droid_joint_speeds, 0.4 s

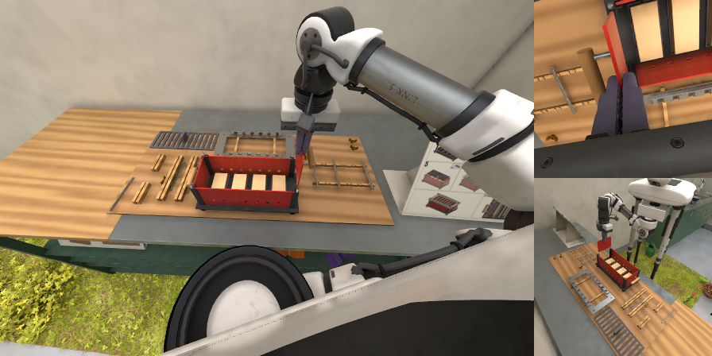R joints 101 110 -64 122 -59 99 47, 530 -192 227, 0 0 -100, 32 95 0, 3. Torso joints 613. Base. Head -16 53. Camera 242 -21 536, 58 -17 -80, -28 -96 0

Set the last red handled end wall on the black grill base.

[0.10, -0.06, 0.05, 0.17, -0.12, -0.11, 0.03, 1.00, 0.000, 0.000, 0.000, 0.000, 0.00, 0.00]
